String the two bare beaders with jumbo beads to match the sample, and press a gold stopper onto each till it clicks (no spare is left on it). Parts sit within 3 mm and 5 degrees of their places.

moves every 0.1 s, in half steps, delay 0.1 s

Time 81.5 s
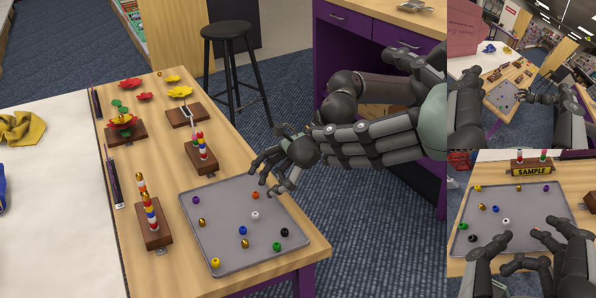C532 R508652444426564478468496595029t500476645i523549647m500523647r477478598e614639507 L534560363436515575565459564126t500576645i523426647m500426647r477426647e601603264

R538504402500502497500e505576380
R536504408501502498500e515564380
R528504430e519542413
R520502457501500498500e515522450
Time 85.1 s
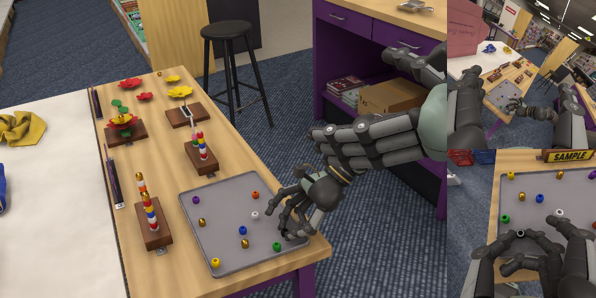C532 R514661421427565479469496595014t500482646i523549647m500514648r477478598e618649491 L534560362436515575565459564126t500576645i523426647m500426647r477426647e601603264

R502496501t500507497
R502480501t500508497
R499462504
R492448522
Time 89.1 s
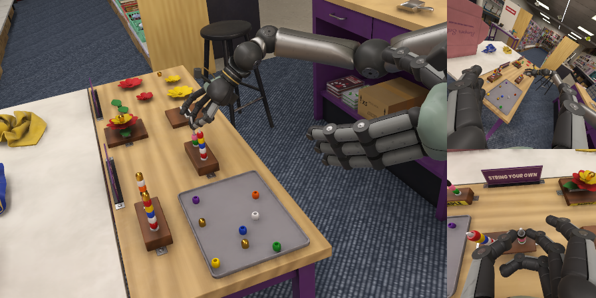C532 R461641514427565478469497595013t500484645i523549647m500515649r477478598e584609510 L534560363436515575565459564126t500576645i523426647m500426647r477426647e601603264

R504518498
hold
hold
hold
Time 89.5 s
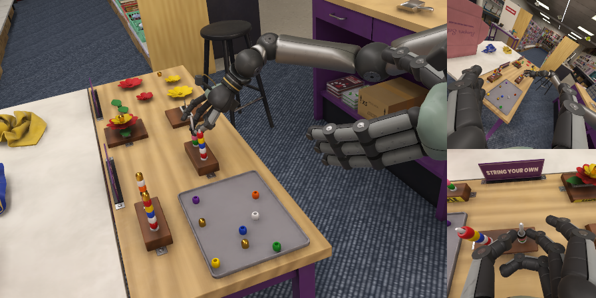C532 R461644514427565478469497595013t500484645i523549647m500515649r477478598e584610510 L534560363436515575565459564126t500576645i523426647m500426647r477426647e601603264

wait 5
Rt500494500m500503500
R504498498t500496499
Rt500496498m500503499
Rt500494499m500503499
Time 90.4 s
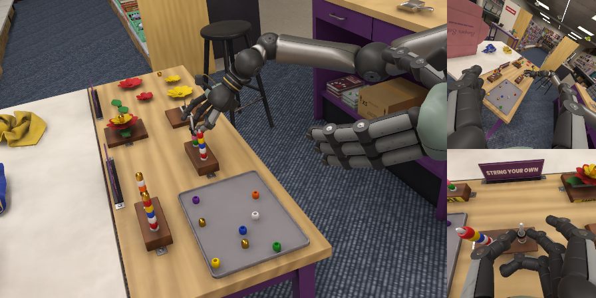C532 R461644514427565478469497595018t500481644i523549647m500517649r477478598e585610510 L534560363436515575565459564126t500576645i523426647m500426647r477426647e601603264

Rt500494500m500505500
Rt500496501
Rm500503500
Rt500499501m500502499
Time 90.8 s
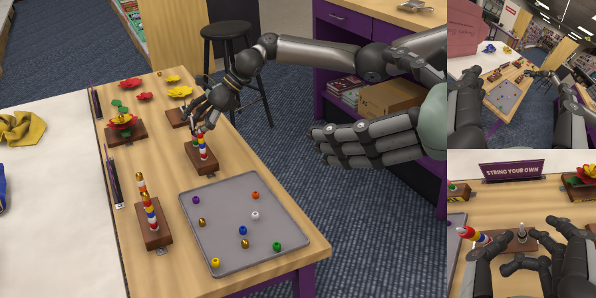C532 R461644514427565478469497595028t500476644i523549647m500521648r477478598e585610510 L534560363436515575565459564126t500576645i523426647m500426647r477426647e601603264

Rm500502499
Rm500501499
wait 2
R520494504
R539492503
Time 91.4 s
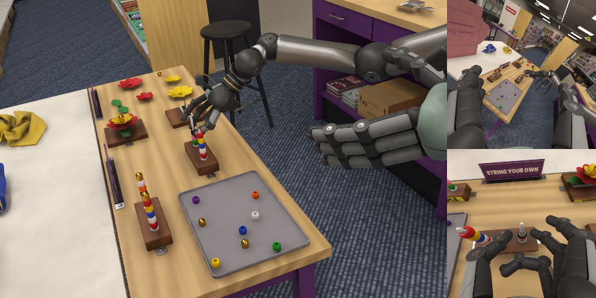C532 R462644514427565478469497595030t500476645i523549647m500523647r477478598e586611511 L534560363436515575565459564126t500576645i523426647m500426647r477426647e601603264

R558496483500504500500
R568502455500506500500
R568508426500510500500
R556510412499512502500
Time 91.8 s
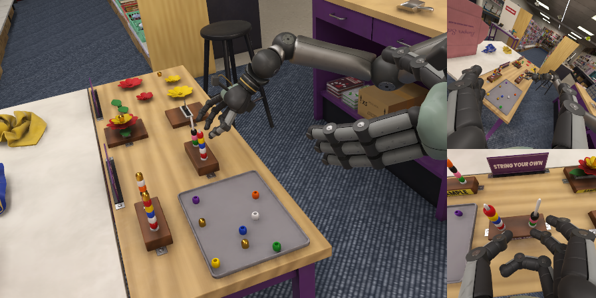C532 R475644506426565482474496596030t500476645i523549647m500523647r477478598e599623513 L534560363436515575565459564126t500576645i523426647m500426647r477426647e601603264

R553514404499514502500e545554483
R551514402500516500500e538548479
R553514404500518500500e533546472
R553514404499520502500e529556451
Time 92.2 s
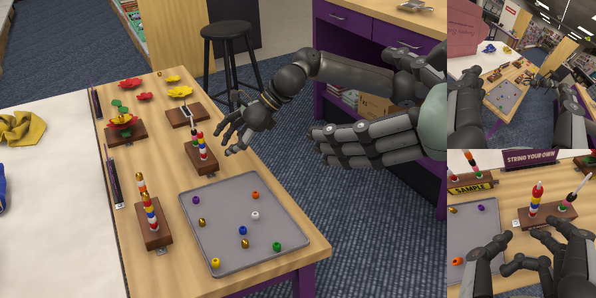C532 R486648485424565491486496599030t500476645i523549647m500523647r477478598e608634508 L534560363436515575565459564126t500576645i523426647m500426647r477426647e601603264

R551514405499518502500e527570422
R554514402500516500500e532576400
R550512409500516500500e538560415
R547512417500514500500e537534461
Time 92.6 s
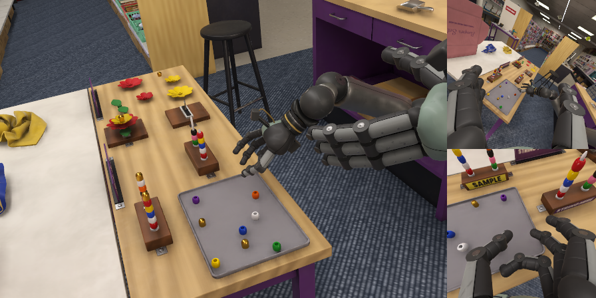C532 R497651464424564501499497600030t500476645i523549647m500523647r477478598e615649490 L534560363436515575565459564126t500576645i523426647m500426647r477426647e601603264

R536510439500510500500e521506506
R526508462e507492523
R514504483500502500500e500492518
R504500495e499496507
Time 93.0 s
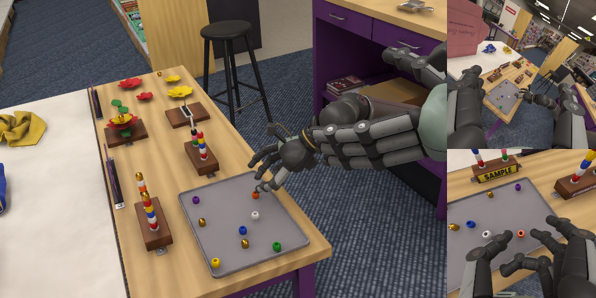C532 R503653455424565505504497600030t500476645i523549647m500523647r477478598e618649492 L534560363436515575565459564126t500576645i523426647m500426647r477426647e601603264

hold
hold
hold
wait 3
R500500503
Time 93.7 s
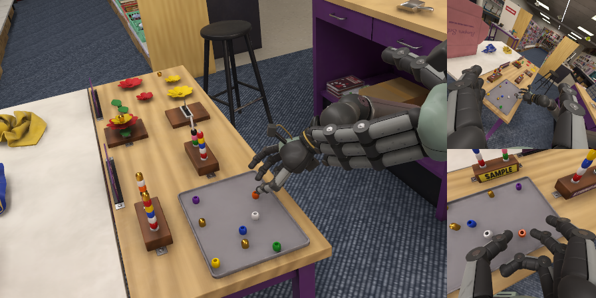C532 R502653455424564505504497600030t500476645i523549647m500523647r477478598e618649492 L534560363436515575565459564126t500576645i523426647m500426647r477426647e601603264

hold
R503498503
hold
R500502500
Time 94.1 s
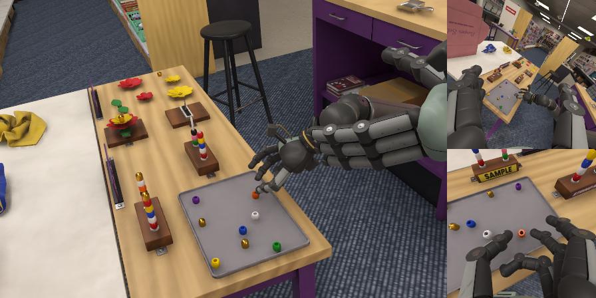C532 R502653455424565505504497600030t500476645i523549647m500523647r477478598e619649492 L534560363436515575565459564126t500576645i523426647m500426647r477426647e601603264

R492512501
R487520503
R492524504
R496524502
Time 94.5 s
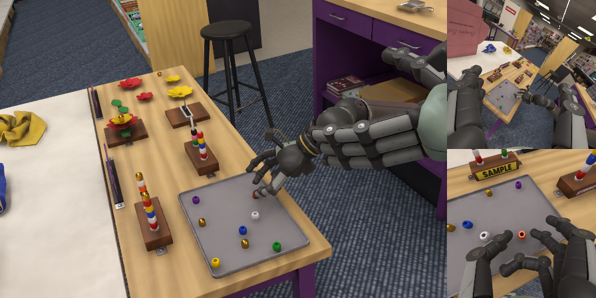C532 R500657455424565505504497600030t500476645i523549647m500523647r477478598e617646496 L534560363436515575565459564126t500576645i523426647m500426647r477426647e601603264

R500522500
R502514501
hold
R503500500
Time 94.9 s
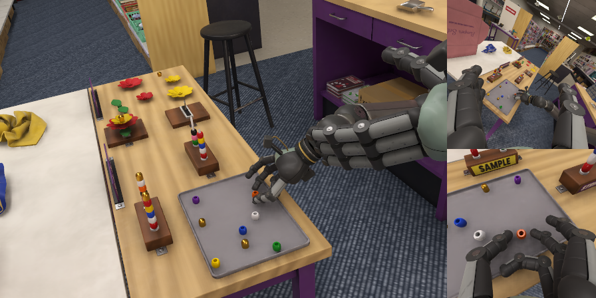C532 R500661455424565505504497600030t500476645i523549647m500523647r477478598e618645499 L534560363436515575565459564126t500576645i523426647m500426647r477426647e601603264

hold
hold
Rt500507500m500497501
hold
Rt500507500m500497501
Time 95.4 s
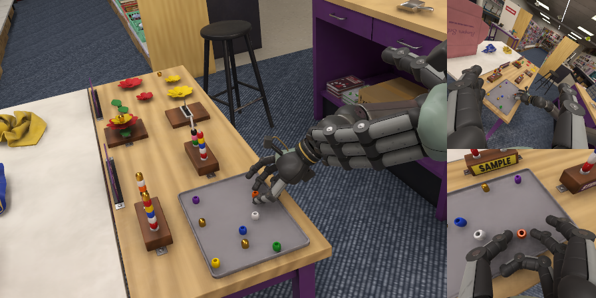C532 R500661455424565505504497600027t500478645i523549647m500522647r477478598e618645499 L534560363436515575565459564126t500576645i523426647m500426647r477426647e601603264

Rm500496501
Rm500496500
Rm500495500
Rt500501500m500494499
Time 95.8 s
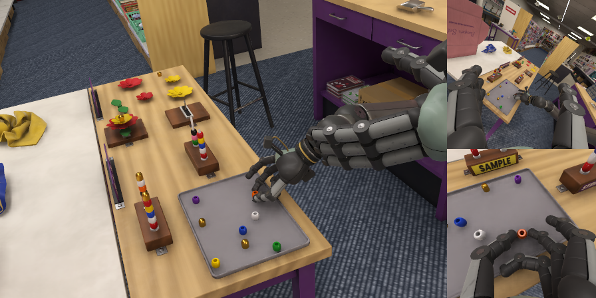C532 R500661455424565505504497600017t500483645i523549647m500518648r477478598e618645499 L534560363436515575565459564126t500576645i523426647m500426647r477426647e601603264

Rm500494499
Rt500502500m500494499
Rm500494499
Rt500504500
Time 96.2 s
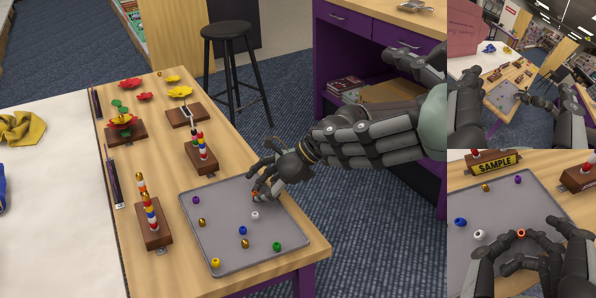C532 R500661455424565505504497600015t500483645i523549647m500515648r477478598e618645499 L534560363436515575565459564126t500576645i523426647m500426647r477426647e601603264

Rt500505499
R502496501t500506498
R502480501
R499462504
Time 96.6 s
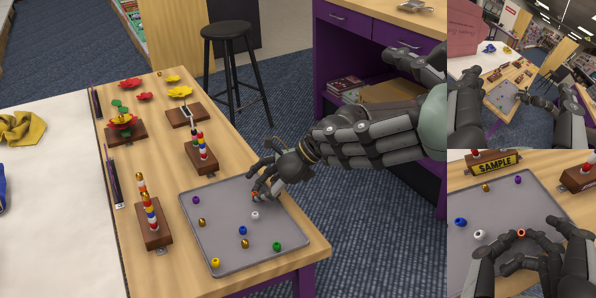C532 R500660455424565505504497600014t500484645i523549647m500515649r477478598e618646498 L534560363436515575565459564126t500576645i523426647m500426647r477426647e601603264

R491446521
R483438540502498501500e477526427
R475442562502494501500e462520417
R466448580500492500500e443506418
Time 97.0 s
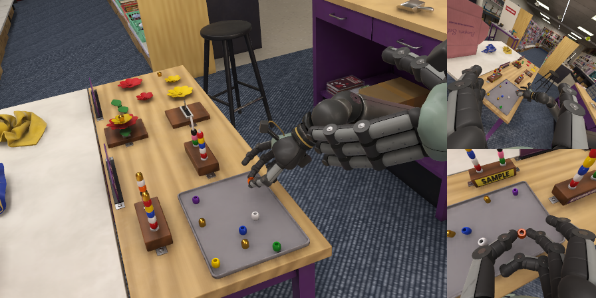C532 R497649461423564504502496600013t500484645i523549647m500515649r477478598e613651483 L534560362436515575565459564126t500576645i523426647m500426647r477426647e601603264

R463456586500490500500e427486441
R459456588500486500500e418464480
R457458591500486500500e419448517
R454458589500486500500
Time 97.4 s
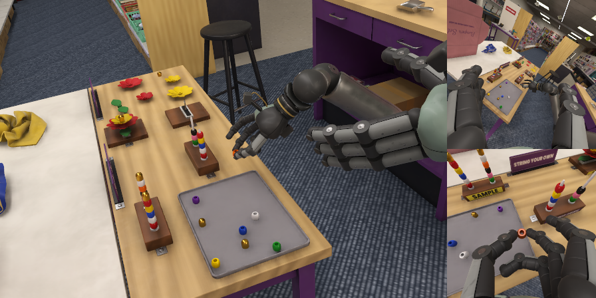C532 R488639479423564497493497600013t500484645i523549647m500515649r477478598e597645477 L534560362436515575565459564126t500576645i523426647m500426647r477426647e601603264

R451462586501484498500
R445462584501484498500
R439462582500486500500
R437466575500488500500
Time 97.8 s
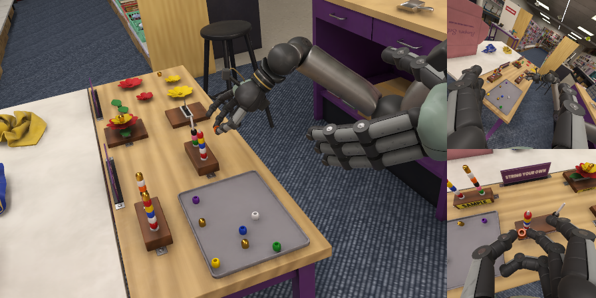C532 R477631497425565488482497598013t500484645i523549647m500515649r477478598e585630490 L534560363436515575565459564126t500576645i523426647m500426647r477426647e601603264

R432470571502488501500
R437476562502490501500
R449482546
R466488529502498501500
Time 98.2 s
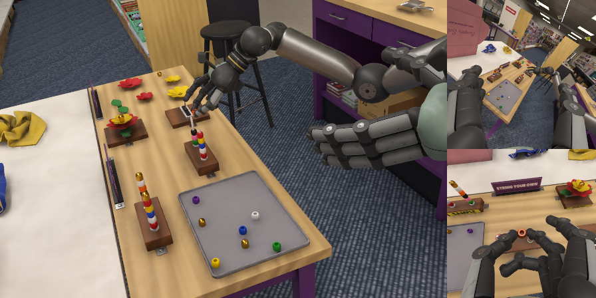C532 R462625511426564481473497596013t500484645i523549647m500515649r477478598e577612498 L534560363436515575565459564126t500576645i523426647m500426647r477426647e601603264

R484494513
hold
hold
hold
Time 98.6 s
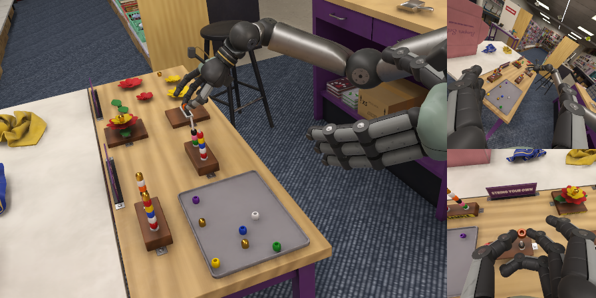C532 R459624514426564481473496596013t500484645i523549647m500515649r477478598e576610499 L534560363436515575565459564126t500576645i523426647m500426647r477426647e601603264

hold
hold
R503498497
hold
R503498497
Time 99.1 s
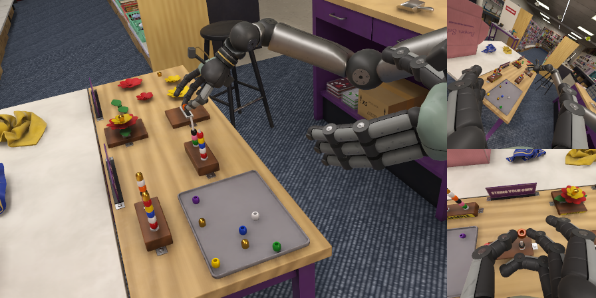C532 R459624513426564481473496596013t500484645i523549647m500515649r477478598e576610499 L534560363436515575565459564126t500576645i523426647m500426647r477426647e601603264

hold
hold
hold
R510508503
R517520504
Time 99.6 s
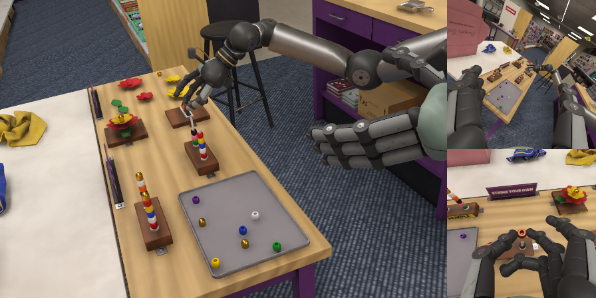C532 R459625513426564481473496596013t500484645i523549647m500515649r477478598e577611499 L534560363436515575565459564126t500576645i523426647m500426647r477426647e601603264

R515526504
R510524503
R506522502
R503520500
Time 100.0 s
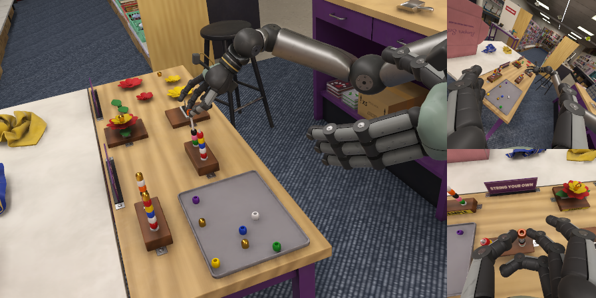C532 R461630514426564482473496596013t500484645i523549647m500515649r477478598e579615499 L534560363436515575565459564126t500576645i523426647m500426647r477426647e601603264

R501530498
R501538498
R503536500
R503526500
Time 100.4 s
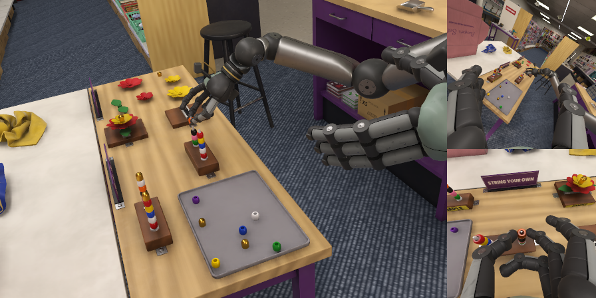C532 R461637514426564481473496596013t500484645i523549647m500515649r477478598e581618499 L534560363436515575565459564126t500576645i523426647m500426647r477426647e601603264

R503514500
R503502500
hold
hold
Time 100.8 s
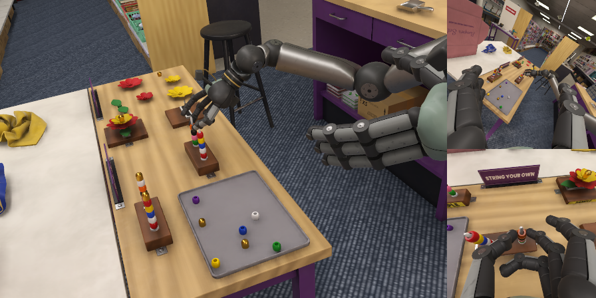C532 R461640514426564482473496596013t500484645i523549647m500515649r477478598e581619499 L534560363436515575565459564126t500576645i523426647m500426647r477426647e601603264

hold
hold
Rt500494500m500504500
Rt500496499
Rt500496498m500503499
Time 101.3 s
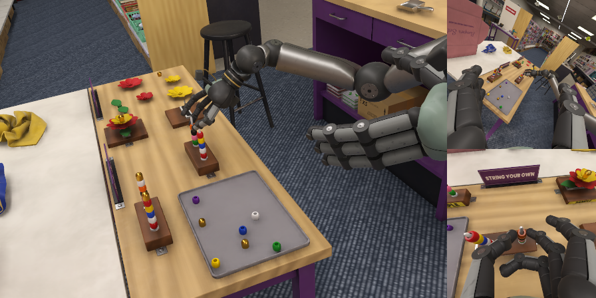C532 R461640514426564482473496596018t500482645i523549647m500517649r477478598e581619499 L534560363436515575565459564126t500576645i523426647m500426647r477426647e601603264

Rt500494499m500503499
Rt500494500m500503499
Rt500495501m500503499
Rm500503499
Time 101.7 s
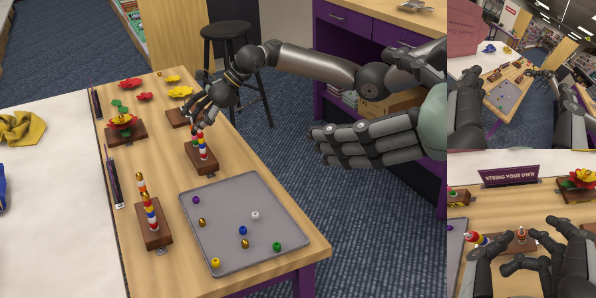C532 R461640514426564482473496596026t500477644i523549647m500520648r477478598e581619499 L534560363436515575565459564126t500576645i523426647m500426647r477426647e601603264

Rt500499501
hold
hold
R519494502
R536492503
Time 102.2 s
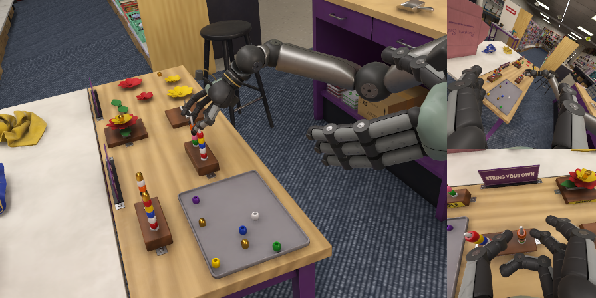C532 R462640514426564482473496596029t500475645i523549647m500522647r477478598e582619499 L534560363436515575565459564126t500576645i523426647m500426647r477426647e601603264

R554496484
R561500460
R560508433499500502500
R552512416
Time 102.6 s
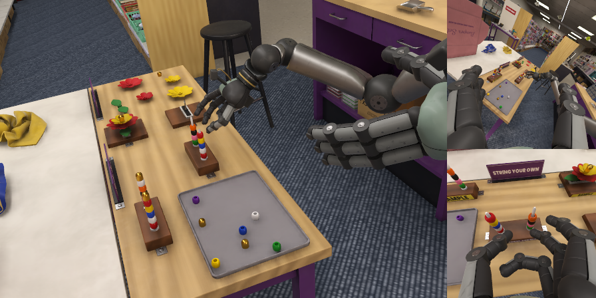C532 R474640507425564482473496596029t500476645i523549647m500522647r477478598e589631495 L534560363436515575565459564126t500576645i523426647m500426647r477426647e601603264

R547516410499500502500
R545514410499502502500
R547516407499502502500
R547516407
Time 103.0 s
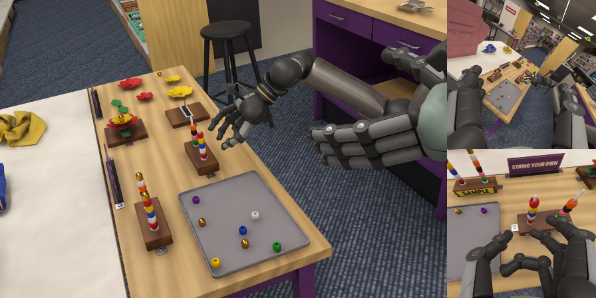C532 R484644487424563483475496597029t500476645i523549647m500522647r477478598e598643484 L534560363436515575565459564126t500576645i523426647m500426647r477426647e601603264

R543516409497502503500
R542514408
R539514408499502502500
R536514408499502502500
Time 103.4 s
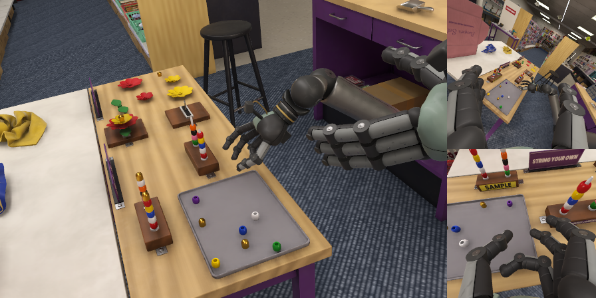C532 R492648467423562484476496597029t500476645i523549647m500522647r477478598e608652472 L534560363436515575565459564126t500576645i523426647m500426647r477426647e601603264

R534516407
R533516408499500502500
R529516410499502504500
R526514418
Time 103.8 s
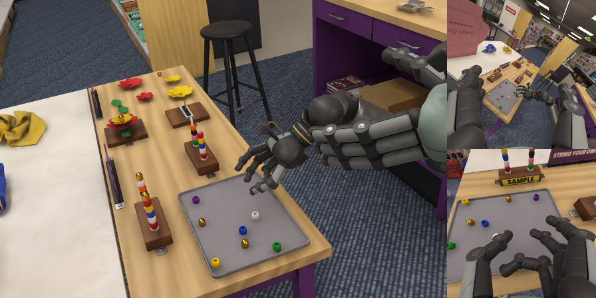C532 R499652447422561484478497597029t500476645i523549647m500522647r477478598e620657467 L534560362436515575565459564126t500576645i523426647m500426647r477426647e601603264

R519510438
R512506460
R507504482
hold
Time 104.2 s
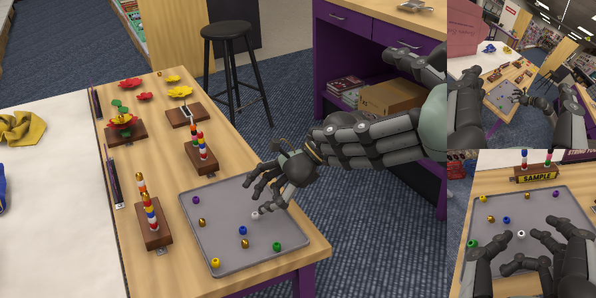C532 R502654437422560484478496597029t500476645i523549647m500522647r477478598e623657472 L534560362436515575565459564126t500576645i523426647m500426647r477426647e601603264

hold
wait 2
R500498503
R499496504
Re493498502
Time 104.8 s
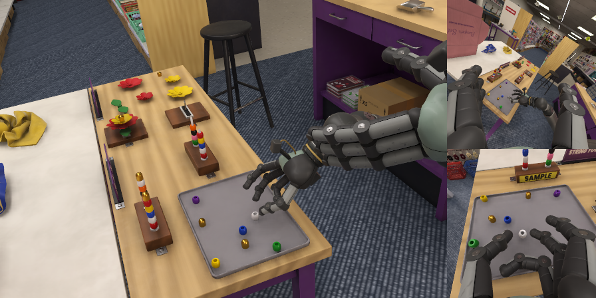C532 R501653437421560484478497597029t500476645i523549647m500522647r477478598e623657471 L534560362436515575565459564126t500576645i523426647m500426647r477426647e601603264

hold
R503500503
hold
R499504502
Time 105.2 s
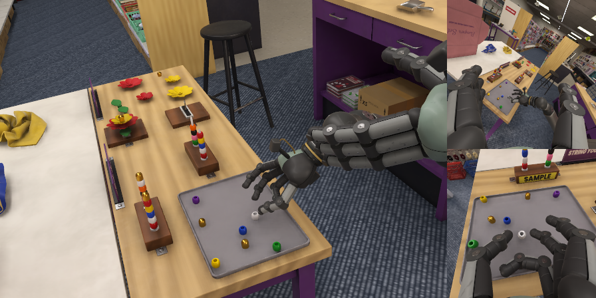C532 R501653437421560484478496597029t500476645i523549647m500522647r477478598e623657472 L534560362436515575565459564126t500576645i523426647m500426647r477426647e601603264

R493512499
R490520500
R493524499
R496524502
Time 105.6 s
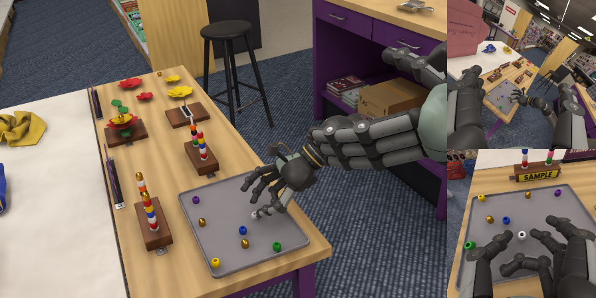C532 R499657437422560484478497597029t500476645i523549647m500522647r477478598e623656475 L534560362436515575565459564126t500576645i523426647m500426647r477426647e601603264

R500520500
R502514501
R503508503
hold
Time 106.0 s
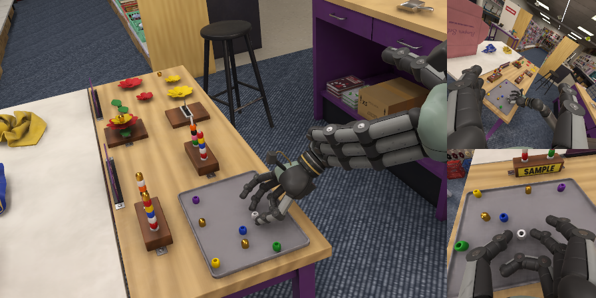C532 R499661437422560484478497597029t500476645i523549647m500522647r477478598e624656476 L534560362436515575565459564126t500576645i523426647m500426647r477426647e601603264

hold
hold
Rt500507500m500497501
hold
Rt500507500m500497501
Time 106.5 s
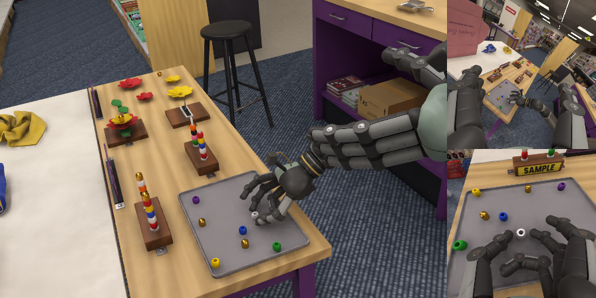C532 R499661437421560484478497597024t500479645i523549647m500521648r477478598e624656476 L534560362436515575565459564126t500576645i523426647m500426647r477426647e601603264

Rm500496501
Rm500495500
Rm500495500
Rt500501500m500494499
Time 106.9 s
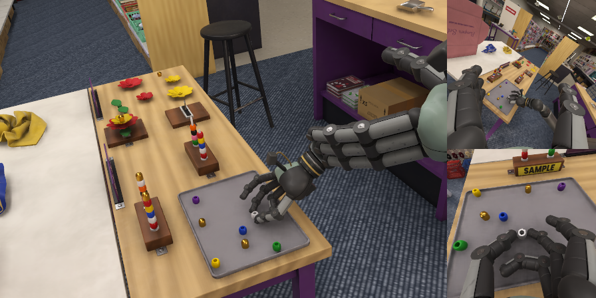C532 R499661437421560484478497597016t500483645i523549647m500517648r477478598e624656476 L534560362436515575565459564126t500576645i523426647m500426647r477426647e601603264

Rm500494499
Rt500502500m500493498
Rt500503500m500493498
Rt500505499
